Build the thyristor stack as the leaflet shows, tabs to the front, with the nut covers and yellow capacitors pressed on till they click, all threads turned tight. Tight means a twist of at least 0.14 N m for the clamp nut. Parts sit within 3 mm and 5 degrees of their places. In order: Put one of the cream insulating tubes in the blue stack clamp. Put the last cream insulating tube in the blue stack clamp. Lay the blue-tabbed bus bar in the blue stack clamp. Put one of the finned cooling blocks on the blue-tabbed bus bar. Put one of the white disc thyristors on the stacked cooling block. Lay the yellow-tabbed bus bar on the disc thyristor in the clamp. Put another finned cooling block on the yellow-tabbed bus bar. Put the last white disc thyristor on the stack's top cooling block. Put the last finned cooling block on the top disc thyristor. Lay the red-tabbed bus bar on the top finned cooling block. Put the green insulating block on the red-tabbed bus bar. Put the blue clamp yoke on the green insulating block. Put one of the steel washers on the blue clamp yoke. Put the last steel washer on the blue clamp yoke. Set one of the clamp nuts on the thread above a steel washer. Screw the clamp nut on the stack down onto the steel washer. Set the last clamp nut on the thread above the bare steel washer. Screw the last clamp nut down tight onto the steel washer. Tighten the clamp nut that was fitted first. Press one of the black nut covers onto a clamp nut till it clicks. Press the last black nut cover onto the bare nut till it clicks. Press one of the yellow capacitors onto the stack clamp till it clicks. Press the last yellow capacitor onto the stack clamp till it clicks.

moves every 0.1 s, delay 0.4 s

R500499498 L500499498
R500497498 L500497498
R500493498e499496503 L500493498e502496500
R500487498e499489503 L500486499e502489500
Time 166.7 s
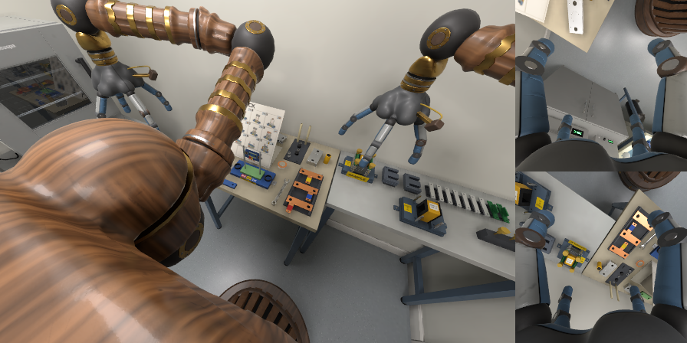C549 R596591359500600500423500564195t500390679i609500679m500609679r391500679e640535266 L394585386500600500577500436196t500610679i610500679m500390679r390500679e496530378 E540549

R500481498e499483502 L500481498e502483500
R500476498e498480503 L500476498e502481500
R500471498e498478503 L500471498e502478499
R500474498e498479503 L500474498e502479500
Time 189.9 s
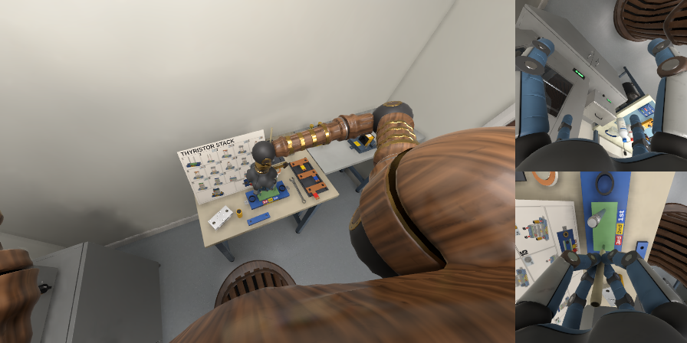C555 R503683355498600509460507409006t500487678i513500678m499513678r487499678e605587361 L370583204500600500593500538196t500610679i610500679m500390679r390500679e382519305 E478555

R501503500
R501507500
R501510500
R501510500i473499482r527501482
R501510500
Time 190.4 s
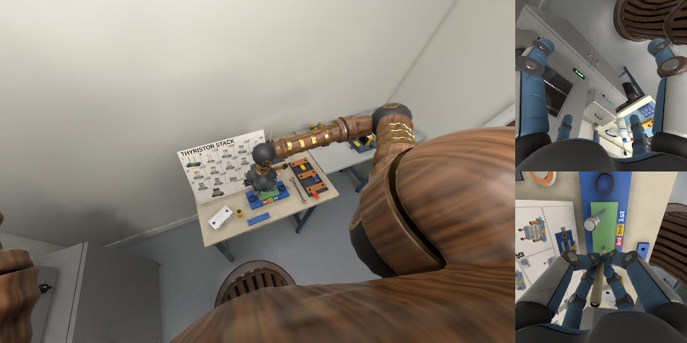C555 R503684355498600509460507409006t500487678i513500678m499513678r487499678e605588361 L370583204500600500593500538196t500610679i610500679m500390679r390500679e382519305 E478555

R501509500
R501505500
hold
hold
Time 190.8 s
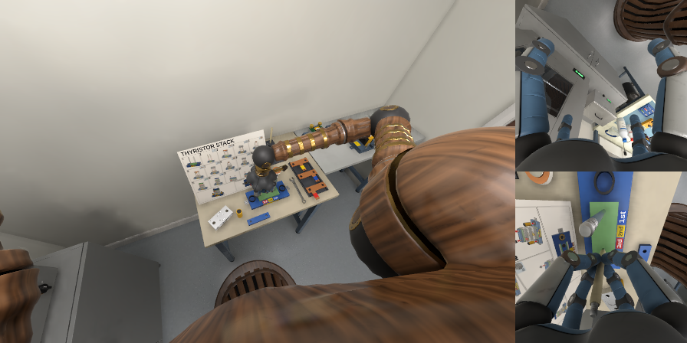C555 R503688355498600509460507409006t500487678i513500678m499513678r487499678e605590361 L370583204500600500593500538196t500610679i610500679m500390679r390500679e382519306 E478555

R501499500t500514491i479500487m501479486r521501486
Rt500505497i493500496m500492496r508500496
R501498500t500499500i501500500m500501500r499500500
R501494500t500499500i501500500m500501500r499500500
R501481499t500498499i501500499m500501499r499500499
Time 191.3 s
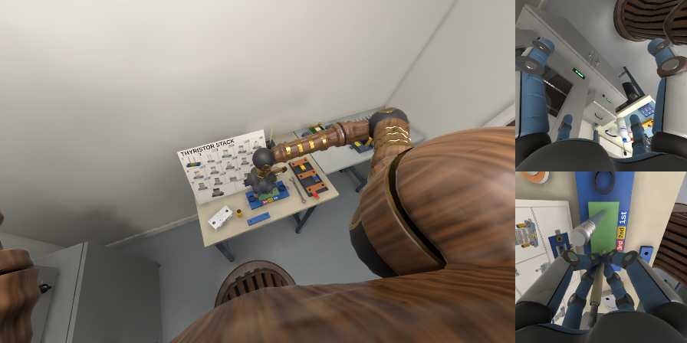C555 R503690355498600509460507409006t500487678i513500678m499513678r487499678e605591360 L370583204500600500593500538196t500610679i610500679m500390679r390500679e382519306 E478555

R500466499t500498499i502500499m500501499r498500499
R500454499t500494500i506500500m500505500r495500500
R500447499t500492501i509500500m501510500r491500500
R500444499t500493501i507500501m501508501r492501501
R500444500
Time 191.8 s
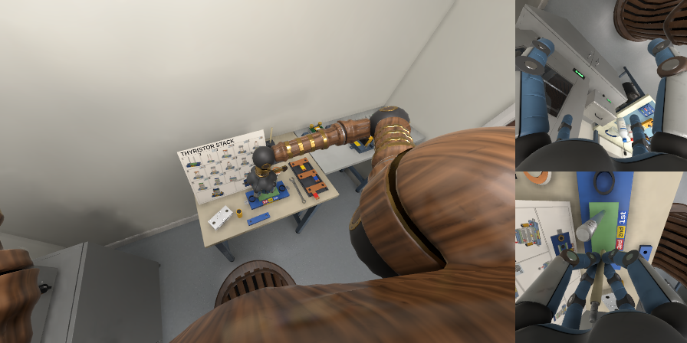C555 R503684355498600509460507409011t500485678i515500678m499516678r484499678e605587361 L370583204500600500593500538196t500610679i610500679m500390679r390500679e382519305 E478555

R501445502i502500501e503465502
R502446507500500500500e504465500
R504453520e507469497 Le503504504
R506461533500500501500e510476493
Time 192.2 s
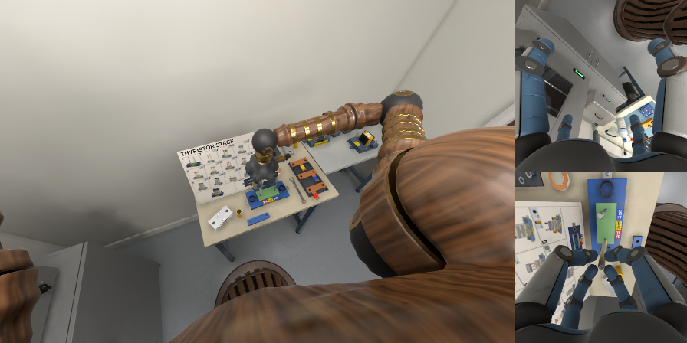C555 R503661355497600509460508409028t500476679i523500678m500524678r477500678e607573363 L370583204500600500593500538196t500610679i610500679m500390679r390500679e382519305 E478555

R508471544501500501500e510483493 Le502503503
R509480550e508492495
R510488553e505494497
R511494553501500501500
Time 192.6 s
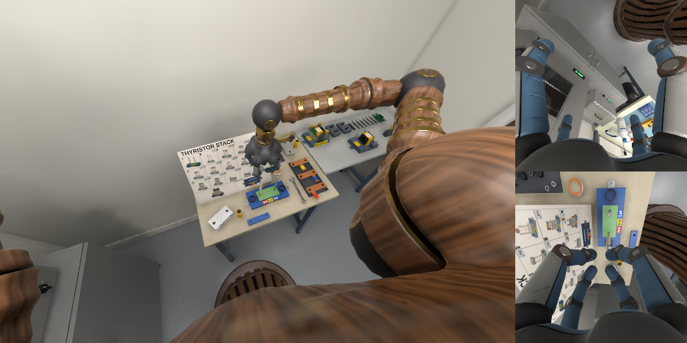C555 R505640361497599510460508409029t500476679i524500679m500525679r476500679e611559361 L370582204500600500593500538196t500610679i610500679m500390679r390500679e382520306 E478555

R510496554
R510498553502500500500
R510501553503500500500e492501505
R510503553e491503506
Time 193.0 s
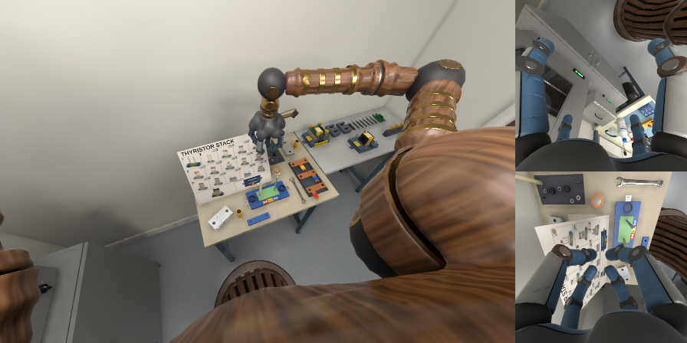C555 R508632383497599510460508409029t500476679i524500679m500525679r475500679e614557359 L370582204500600500593500538196t500610679i610500679m500390679r390500679e382519305 E478555

R510505553502501501500e490507507
R510507553502501501500e486508509
R509510552e485509509
R509513551503500500500e483511510
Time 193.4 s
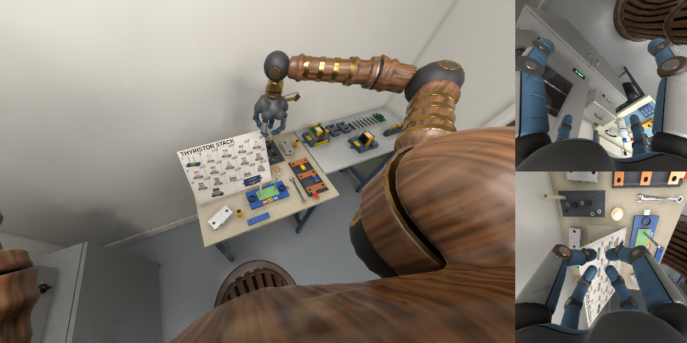C555 R513632407496599511460509409029t500476679i524500679m500525679r475500679e612558360 L370582204500600500593500538196t500610679i610500679m500390679r390500679e382519305 E478555

R509517550e480512511
R509522548503500500500e477516512
R508530543e478522510
R506537536503500501500e479523509
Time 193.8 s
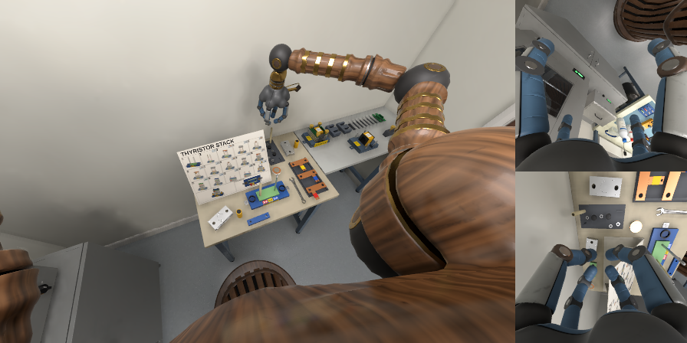C555 R517635431495599512460509409029t500476679i524500679m500525679r475500679e606561364 L370582204500600500593500538196t500610679i610500679m500390679r390500679e382519305 E478555

R504547524
R502549513
R501545504
R500535500e492519500
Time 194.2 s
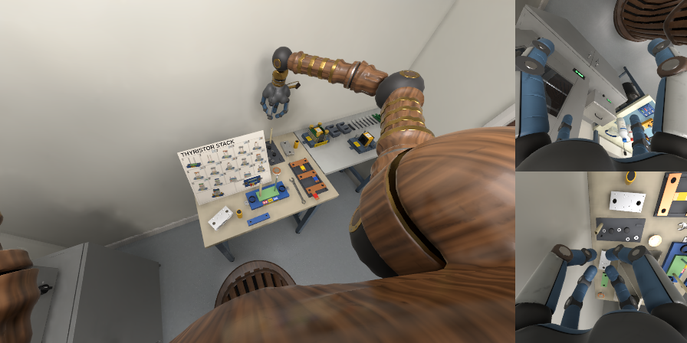C555 R521647451494599514460510409029t500476679i524500679m500525679r475500679e597570367 L370583204500600500593500538196t500610679i610500679m500390679r390500679e382519305 E478555

R499520497
hold
R500499498501500500500
hold
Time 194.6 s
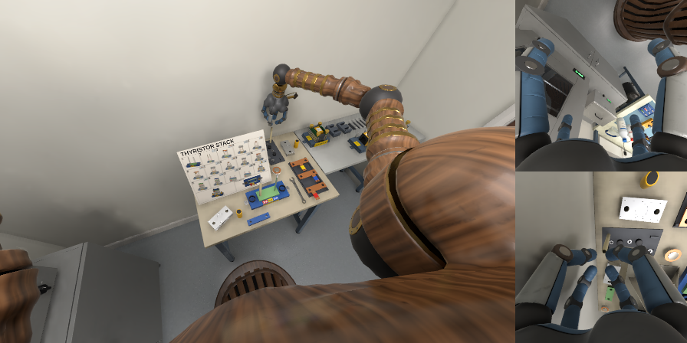C555 R521667457493599515460511409029t500476679i524500679m500525679r475500679e594580368 L370582203500600500593500538196t500610679i610500679m500390679r390500679e382519304 E478555

R500498499
R500488499
R500481499
R500496498
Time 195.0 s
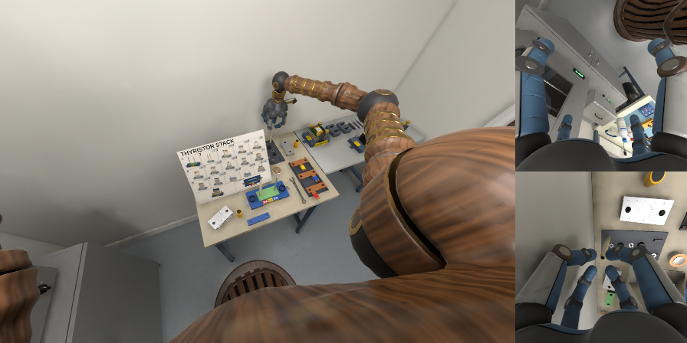C555 R521670457494599516460512409029t500476679i524500679m500525679r475500679e594581368 L370582203500600500593500538196t500610679i610500679m500390679r390500679e382519305 E478555

R499519498
R498536499e488519501
R499541500e486522501
R500537499e488521500
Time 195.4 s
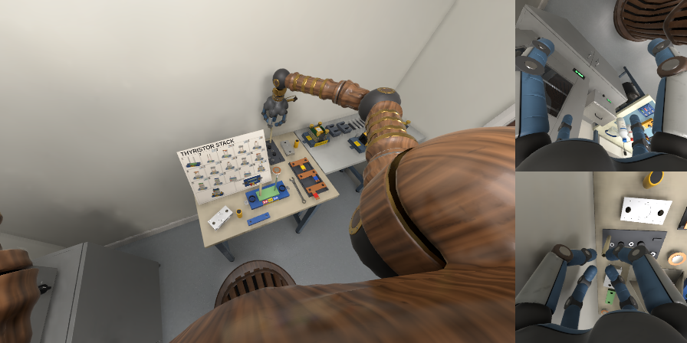C555 R522665457494598516460512409029t500476679i524500679m500525679r475500679e595579367 L370582203500600500593500538196t500610679i610500679m500390679r390500679e382519305 E478555

R500528498e490516500
R500518498
R501511498
R500504498
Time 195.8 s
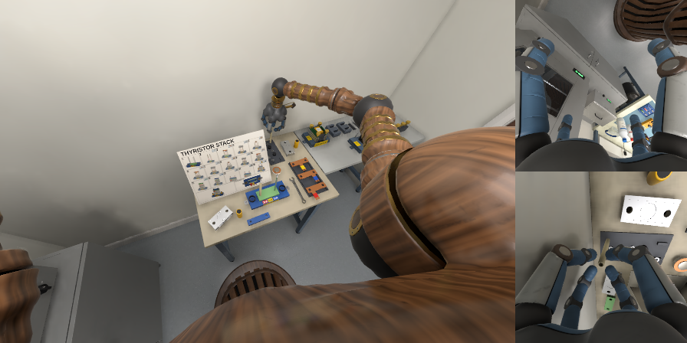C555 R521681457494599515460512409029t500476679i524500679m500525679r475500679e591588367 L370583204500600500593500538196t500610679i610500679m500390679r390500679e382519305 E478555

R500500499
hold
hold
Rt500503500i497500500m500497500r503500500
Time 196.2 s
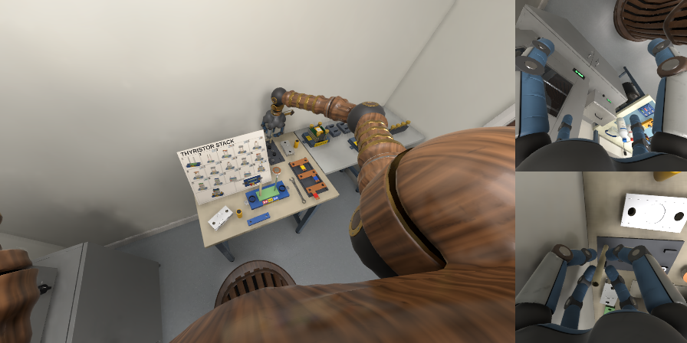C555 R521689457493599516460512409029t500476679i524500679m500525679r475500679e590591367 L370582203500600500593500538196t500610679i610500679m500390679r390500679e382519305 E478555

Rt500505500i495500500m500495500r505500500
Rt500505500i495500500m500495500
Rt500505500i495500500m500494500r505500500
Rt500505500i495500500m500494500r505500500
Rt500505500i494500500m500494500r505500500
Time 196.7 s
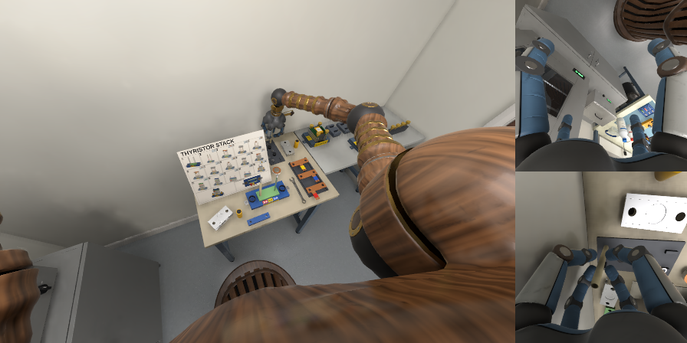C555 R521689457494599516460512409025t500478679i522500679m500523679r477500679e590591367 L370583203500600500593500538196t500610679i610500679m500390679r390500679e382519305 E478555

Rt500505500i494500500m500494500r506500500
Rt500505500i494500500m500494500r506500500
Rt500501499i498500499m500497498r502500499
Rt500508494i487500492m500486491r512500492
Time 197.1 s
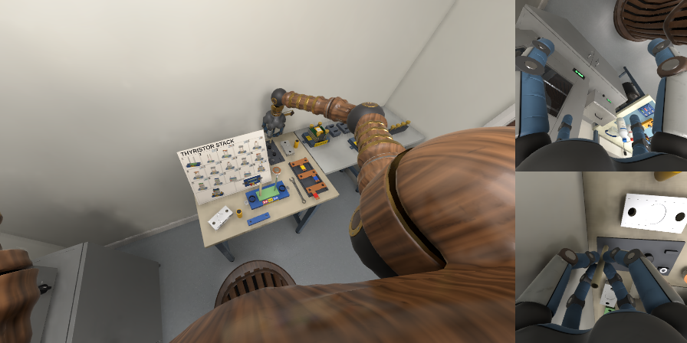C555 R521689457494599516460512409012t500485679i516500679m500516679r483500679e590591367 L370583204500600500593500538196t500610679i610500679m500390679r390500679e382519305 E478555

Rt500516489i477500484m500476483r523500484
Rt500521487i471500480m500470480r529500480
R500496499t500520488m500472481r528500481
R500483499
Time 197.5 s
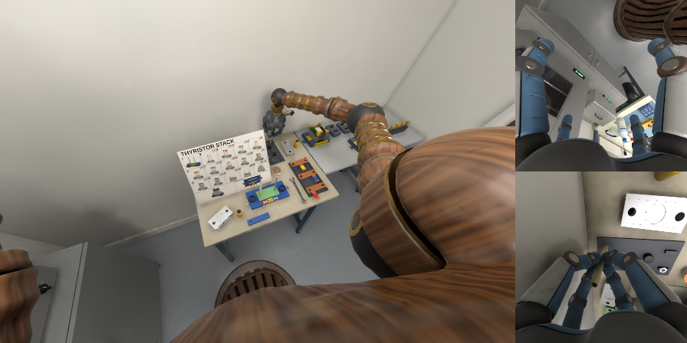C555 R521689457494599516460512409008t500486679i514500679m500514679r485500679e590591367 L370583204500600500593500538196t500610679i610500679m500390679r390500679e382519305 E478555

R500469499i473500481
R500456499e504478504
R500450498e505473504
R500447496e506472503
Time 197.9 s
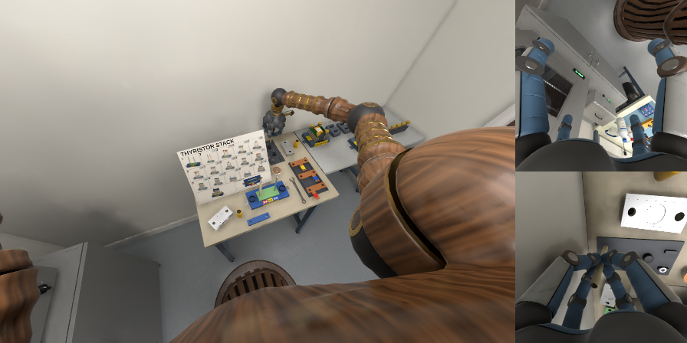C555 R521686457494599516460512409006t500487678i512500678m500513679r486500678e590590367 L370582203500600500593500538196t500610679i610500679m500390679r390500679e382519305 E478555

R500448491e508473501
R500454479499500500500
R500461467498500499500
R500470457
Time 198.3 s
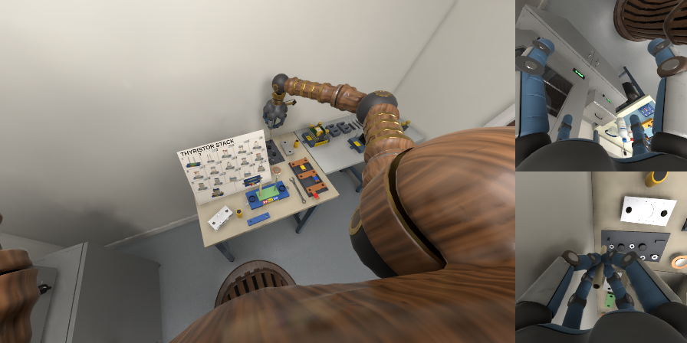C555 R521666456494598517460513409006t500487678i512500678m500513679r486500678e595579367 L370582203500600500593500538196t500610679i610500679m500390679r390500679e382519305 E478555

R500476452498500500500e522487489
R501482450498500500500e522487488
R501486449498500500500e519489489
R500490447497500499500
